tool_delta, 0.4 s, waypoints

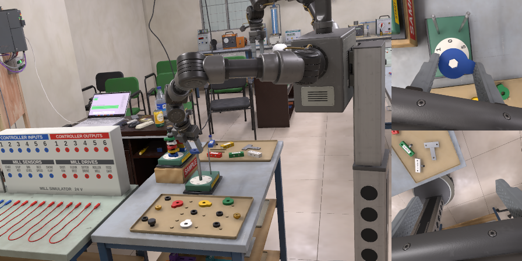R 298 258 2227, 0 100 0, 46 0 89, 110. L -70 558 1681, 26 90 36, 81 0 -59, 51. Base. Camera 746, -3 27 96, 99 12 0

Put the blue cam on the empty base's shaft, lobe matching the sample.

R500500500 L510500509491500519485 B500500500
